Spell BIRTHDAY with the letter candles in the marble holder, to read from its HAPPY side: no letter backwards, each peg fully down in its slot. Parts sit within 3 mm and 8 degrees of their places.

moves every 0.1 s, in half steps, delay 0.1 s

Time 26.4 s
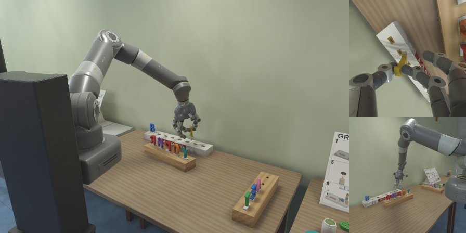C519 R514633588514594531409525467006t500467676i530539678m500496670r470538678e429516531

R416500589500466503500
R419498588501468501500
R419500588501470501500
R419502588501472501500
R417506587500472500500
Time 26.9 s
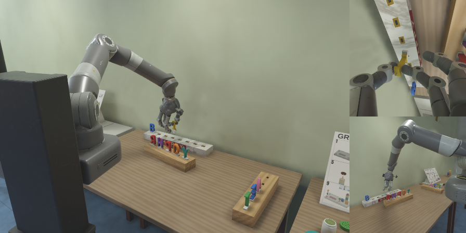C519 R491633612503594534423524441006t500467676i530539678m500496670r470538678e422520533

R420510587500474500500
R427520579501478501500
R437530567501484501500
R463532542501490501500
R485530516501494501500
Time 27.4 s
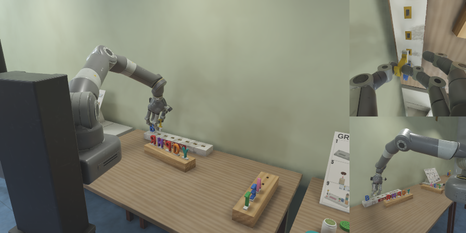C519 R471638634496594533437523426006t500467676i530539678m500496670r470538678e420532538

R500518503
R503506500
hold
hold
R500500500
R497504500501500499500
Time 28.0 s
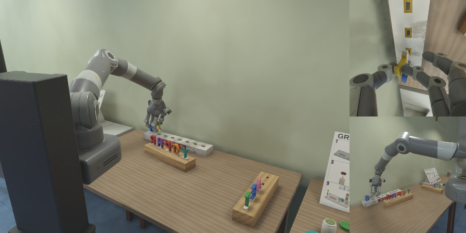C519 R470642635495594533438523425006t500467676i530539678m500496670r470538678e421535539

R496508499501500496500
R497508500501500496500
R500508500
R500508500
R500510500
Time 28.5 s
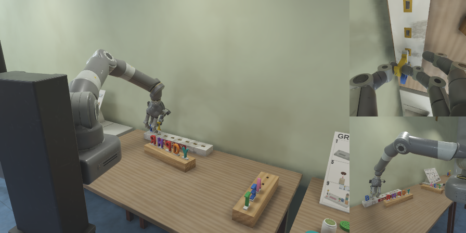C519 R470644635497594534438525425006t500467676i530539678m500496670r470538678e419536539

R500510500
R500510500
R500508500
R500508500
R500510500
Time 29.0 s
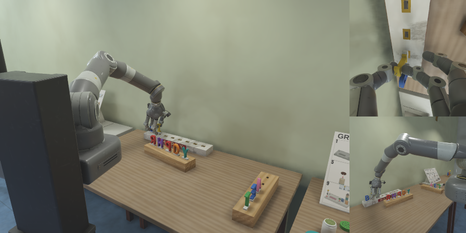C519 R470646635497594534438525425006t500467676i530539678m500496670r470538678e420538539

R501510499
R501510499
R500510500
hold
R500504500t500501499
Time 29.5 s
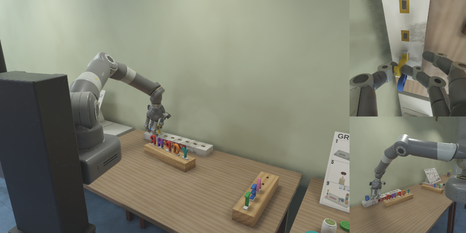C519 R470649635497594534439525425006t500467676i530539678m500496670r470538678e420539540

hold
Rt500502499
Rt500496499m500503503
Rt500488499m500512506
Rt500486499
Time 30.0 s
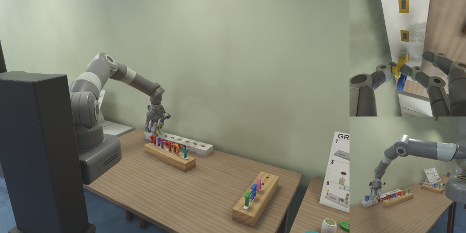C519 R470649635497594534438525425008t500463676i530539678m500494668r470538678e420539540

Rm500512505
Rt500499500m500509504
Rt500504500
Rt500506501m500505503
hold
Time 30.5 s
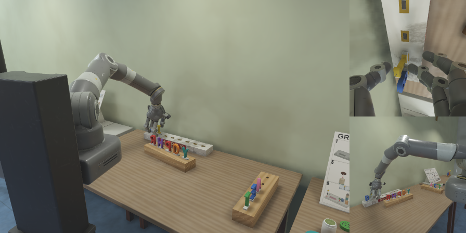C519 R470650635497594534438525425034t500453675i530539678m500510676r470538678e420540540

hold
hold
hold
R501478499
R501456499500496500500
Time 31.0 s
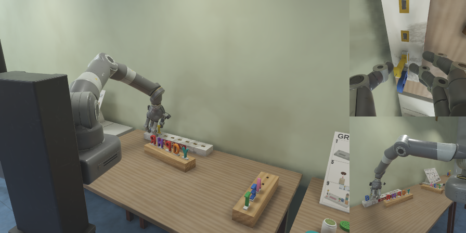C519 R470649635497594534438525425032t500457676i530539678m500513678r470538678e420540540

R502444494498474496500
R506444490495450493500
R509448484494440492500
R510454477495438490500
R508462473498436490500
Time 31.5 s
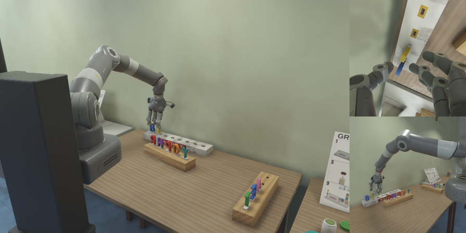C519 R471635632491595529471526408032t500457676i530539678m500513678r470538678e423532538

R508468470499436492500
R509474468499438492500
R508482467499438492500
R505486467502436491500
R505490467502436491500e504486493
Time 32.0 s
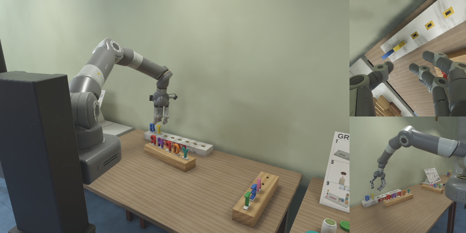C519 R473627623484596522532526409032t500457676i530539678m500513678r470538678e428525535

R507490468505438491500e502486494
R505494470505438491500
R505496470505438494500
R505498470507438495500
R504498471508436494500
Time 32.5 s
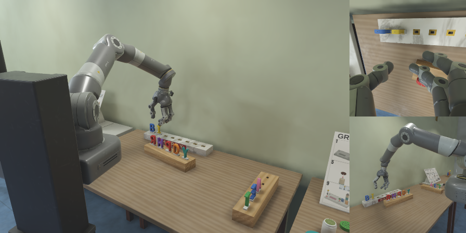C519 R475626614481597516580525445032t500457676i530539678m500513678r470538678e430520533

R500500470510436495500
R500500470508438497500
R502500470508438499500
R498502469508436499500
R497504468510438501500
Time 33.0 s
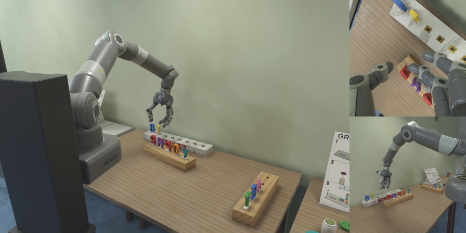C519 R475626606475596511597525504032t500457676i530539678m500513678r470538678e433517531

R495504466509438502500
R495508463509438502500
R495514463509438505500
R494518465506444505500
R496522475504458504500
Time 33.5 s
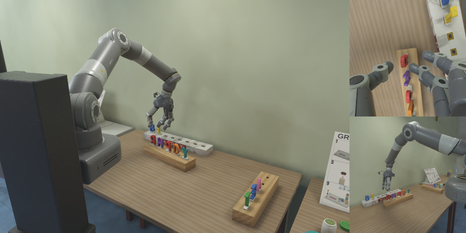C519 R473628596468595503577524559032t500457676i530539678m500513678r470538678e437515529

R496522486503472503500
R498512493501486501500
hold
hold
hold
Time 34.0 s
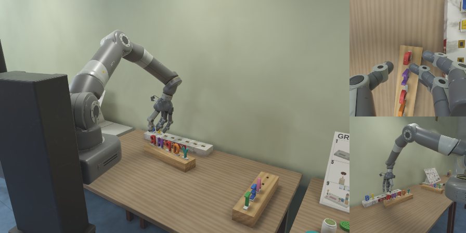C519 R472632593467594500564523573032t500457676i530539678m500513678r470538678e439516530

R500522503
R503546503
R501556501
R500550503
R500538500
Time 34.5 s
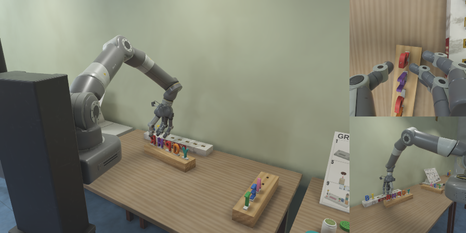C519 R472641594466594499565524573032t500457676i530539678m500513678r470538678e440521532

R501528499
R501514499
hold
hold
R500500500
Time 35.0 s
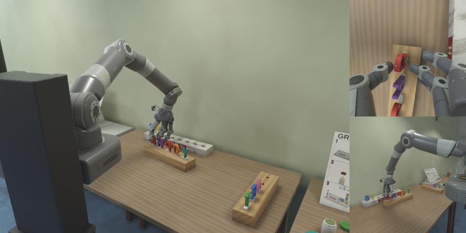C519 R473646594466594499565523573032t500457676i530539678m500513678r470538678e441525533

Rt500510500m500491496
Rm500488495
Rm500488494
Rm500488494
Rm500488493
Rm500489493
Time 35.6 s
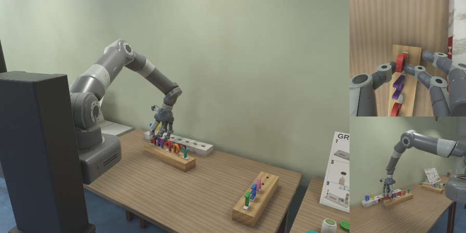C519 R473646594467594500565523573011t500466676i530539678m500500672r470538678e441525533

Rt500503499m500489493
Rt500505498m500489493
Rt500508497m500489492
Rt500511497
Rt500514497m500490493
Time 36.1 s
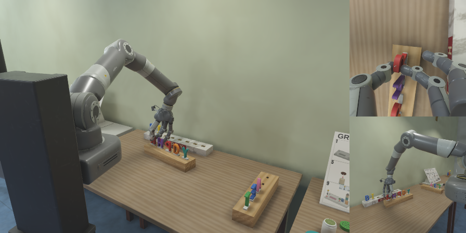C519 R473646594467594499565523573006t500464676i530539678m500494669r470538678e441525533

Rt500516496
hold
R500498500
R500488500
R500476500
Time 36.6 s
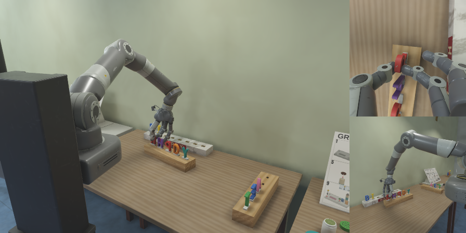C519 R473646594467594500565523573006t500467676i530539678m500496669r470538678e441525533

R500468500
R500468500500504500500
R504468504499518501500
R508468509499534501500
R509474516500548500500e488478492
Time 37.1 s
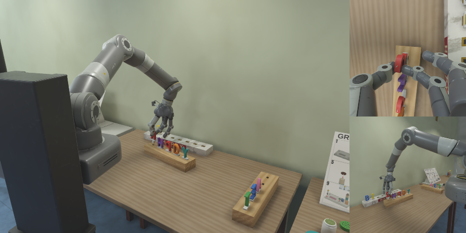C519 R473638594466594501569524568006t500467676i530539678m500496669r470538678e440520531

R511482523500558500500e483482493
R511488523500560500500t500501500
R513492522500560500500
R511494521501560499500
R505496521501560499500t500505500
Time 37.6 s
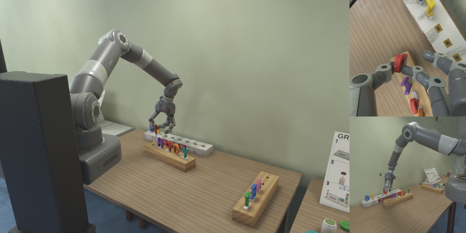C519 R476633600471594518594524524007t500464676i530539678m500494668r470538678e436515529

R504498520500562500500t500509499
R505498518500560500500t500513498
R504498517501560499500
R503498518500560497500
R498498520499560499500t500504498
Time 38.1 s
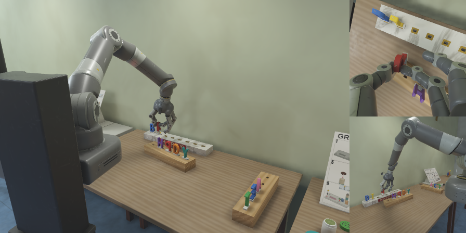C519 R478633606486594531592524468006t500465677i530539678m500494668r470538678e428512529

R498500520500560500500t500505497
R500502521501560499500t500507496
R499500523500560497500t500511496
R497500524499560499500t500514496
R496502526500560500500t500516496
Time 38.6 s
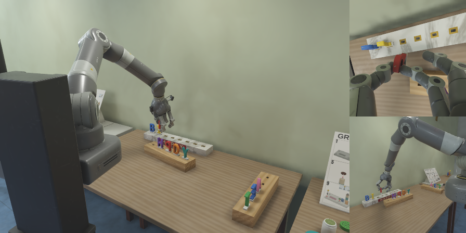C519 R479633611506594533559523423006t500464675i530539678m500493668r470538678e415515530

R499504526501560499500
R497504527500560497500e444562517
R498506530499558499500e454570518
R498508530500556500500e474566517
R500510530501554499500e484572518
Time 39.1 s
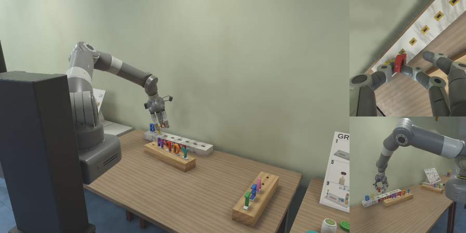C519 R478633619523594524508523403006t500466675i530539678m500495668r470538678e402529535

R500510530501554499500e494578519
R496516531500552500500
R500524530500552500500
R504528522500544500500
R501528511500528500500
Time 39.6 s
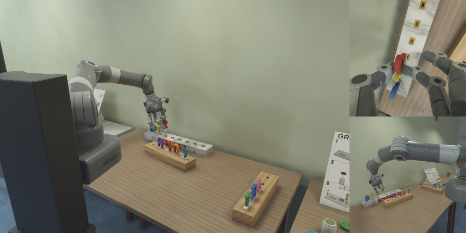C519 R478637627532594510459523412006t500466675i530539678m500495668r470538678e404548540

R497518503501512499500
R497508500503504500500
hold
hold
hold
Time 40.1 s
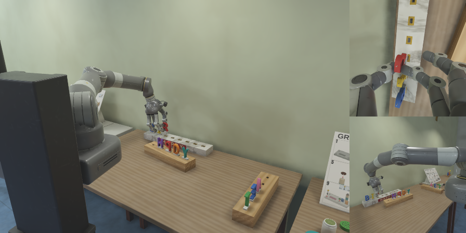C519 R478642628533594506448523418006t500466675i530539678m500495668r470538678e407553541

R501502501494500500500
R501506501490500502500
R501510501493500502500
R501508501
R499506501
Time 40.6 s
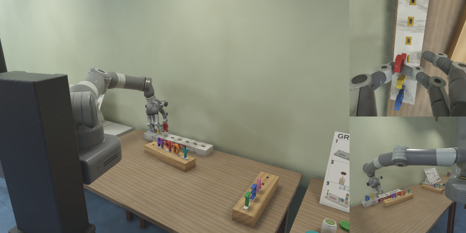C519 R478643628532595501447519417006t500466675i530539678m500495668r470538678e412556542

R500508500
R501510499
R501510499
R500510500
R500510500
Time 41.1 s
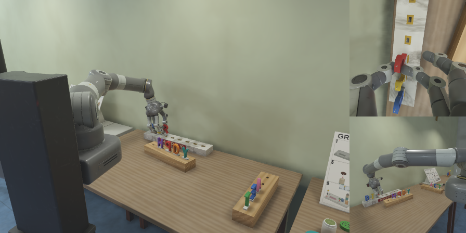C519 R478645629532595501447519417006t500466675i530539678m500495668r470538678e413557542

R500510500
R500510500
R501510499500502500500
R500508500
R500504500500500500500
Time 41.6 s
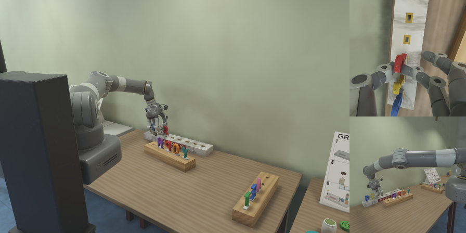C519 R478648628532595501447519417006t500466675i530539678m500495668r470538678e413559542

R500502500
hold
hold
Rt500487500m500511506
Rt500485500
Rt500484499m500512506
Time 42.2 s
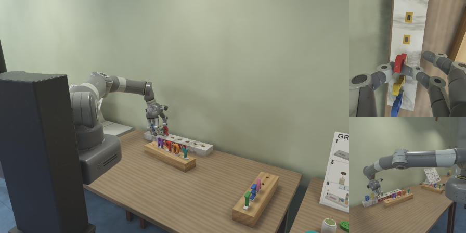C519 R478649628532595501447519417007t500465675i530539678m500495668r470538678e413560542

Rt500492500m500511505
Rt500501500m500507504
Rt500505501m500505503
Rm500503502
hold
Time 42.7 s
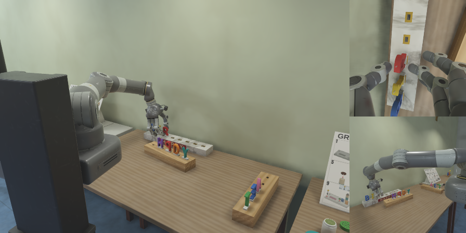C519 R478649628532595501447519417034t500454675i530539678m500511677r470538678e413560542

hold
Rt500501500
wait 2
R500480500
R503456497
R508426485501506501500
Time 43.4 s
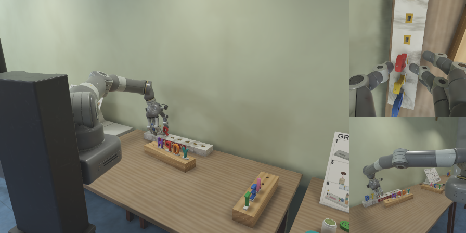C519 R478646629532595501447519417033t500457676i530539678m500513678r470538678e413559542

R515412465502514504500
R526420438502518504500
R537442416503520503500
R545464401504522504500
R550478392504524504500
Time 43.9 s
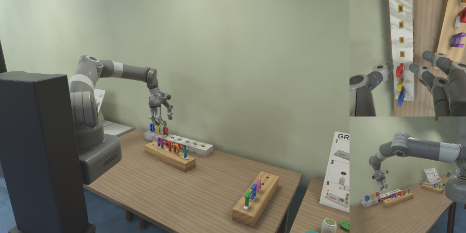C519 R485627613530596500435520427033t500457676i530539678m500513678r470538678e405541539

R550490389504526504500
R550496389504528504500
R550500389504528504500
R550500389507530504500
R550500389507530504500
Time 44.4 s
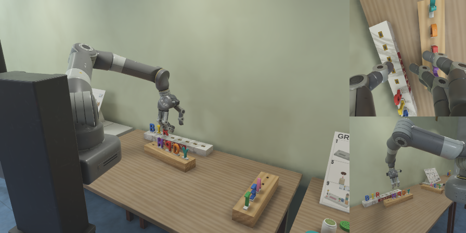C519 R499625583525597500418521447033t500457676i530539678m500513678r470538678e401528534

R550500389506530502500
R552500391507532501500
R553500389509532502500
R551498388509532502500e534482498
R552498391508534499500e537486498
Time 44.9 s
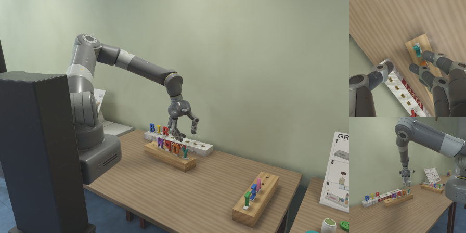C519 R513625552523597501406522476033t500457676i530539678m500513678r470538678e407520532

R552500391508534499500e545484497
R552500391508532499500
R553500392508532497500
R553500392508532497500
R552500391507530498500
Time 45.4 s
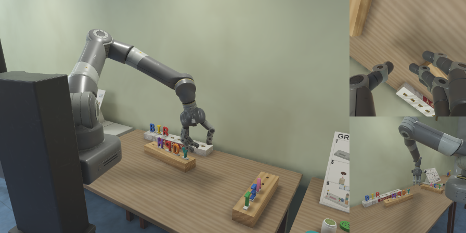C519 R527625522525597502403524508033t500457676i530539678m500513678r470538678e420515531

R553500389508530497500
R552500391508530497500e573496487
R552498391507528495500e576502487
R553500392507526495500
R553500392507526495500
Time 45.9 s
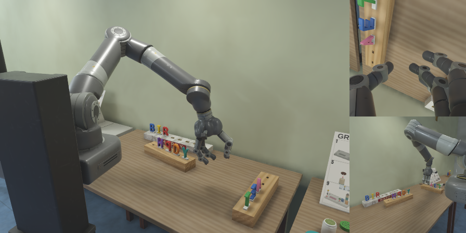C519 R542625491528596503410525537033t500457676i530539678m500513678r470538678e441512527

R552502391504526496500
R550504392504524496500
R549512399504520496500e584518465
R547518405504518496500e580524467
R533522430503514497500
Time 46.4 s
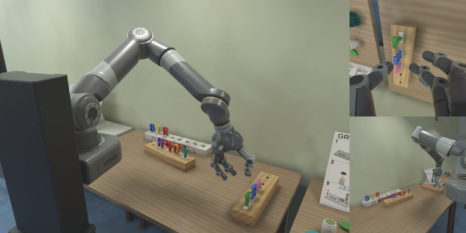C519 R556627462532595501421525556033t500457676i530539678m500513678r470538678e465514518

R517524459500508497500
R506518484
hold
hold
hold
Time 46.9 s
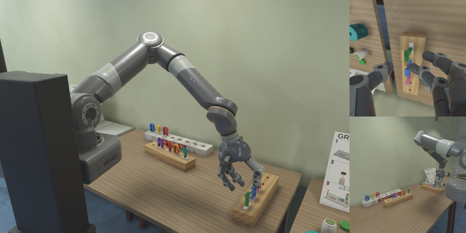C519 R560632454533594500425526561033t500457676i530539678m500513678r470538678e475518514

hold
R499522501501502499500
R496544502
R497554500
R500550500
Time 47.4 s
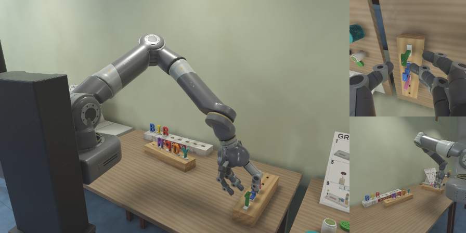C519 R559638454534594500426526561033t500457676i530539678m500513678r470538678e477520514

R500540500
R499528501
R497514500
R499504499
hold
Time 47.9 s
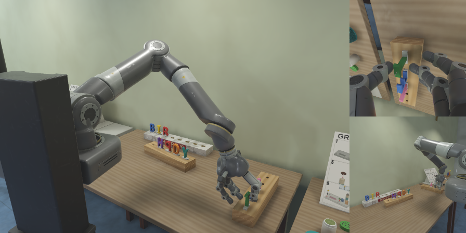C519 R559646454534594500426527561033t500457676i530539678m500513678r470538678e480526514

hold
Rt500510500m500491496
Rm500488495
Rt500509500m500488494
Rm500488494
Rm500488493
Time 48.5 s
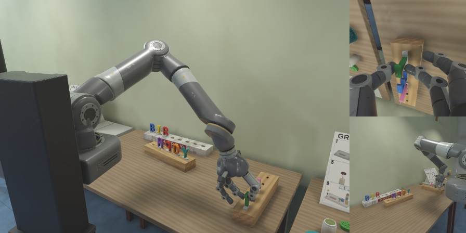C519 R559646454534594500426527561012t500466676i530539678m500501673r470538678e480526514

Rm500489493
Rt500503500m500489493
Rt500505499m500489493
Rt500508499m500489493
Rt500511498m500489493
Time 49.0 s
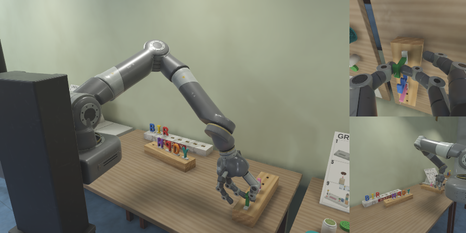C519 R559646454534594500426527561006t500464676i530539678m500494668r470538678e480526514

Rt500513497
Rt500515496
R500498500
R500488500e496498502
R500476500e490490502
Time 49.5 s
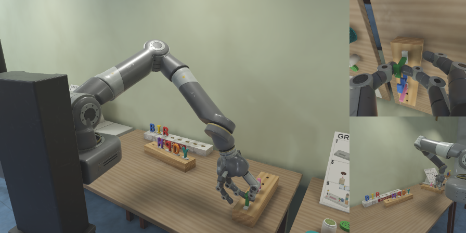C519 R559646454534594500426526561006t500466676i530539678m500495669r470538678e480526514

R500470500e490484499
R500466503e486480501
R491452522500494500500e468468506
R480444547500488500500
R466452577500482500500
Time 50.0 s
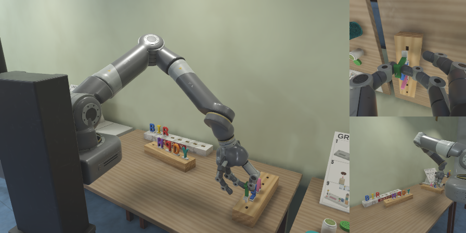C519 R558635457534594501424526559006t500466676i530539678m500495669r470538678e475520515

R458470599500478503500
R453484610500476503500e418478532
R453492610500474500500e420486530
R453496610500470500500e425488524
R451500609501470501500e430488516
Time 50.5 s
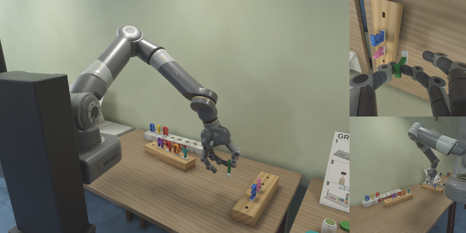C519 R546629486532594509412526541006t500466676i530539678m500495669r470538678e454512523

R453500610501468501500e433488513
R453500610501466501500e440492511
R453500613501466501500
R453500610501466501500
R453500610501464501500
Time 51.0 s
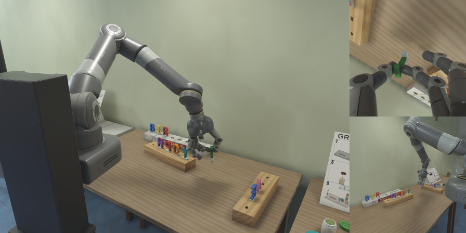C519 R533629517527594518404525512006t500466676i530539678m500495669r470538678e435510526

R454500612500464500500
R456500610500464500500e461508508
R454500612501464501500e466510508
R454498612501464501500e473508506
R456498610501464501500e479510505
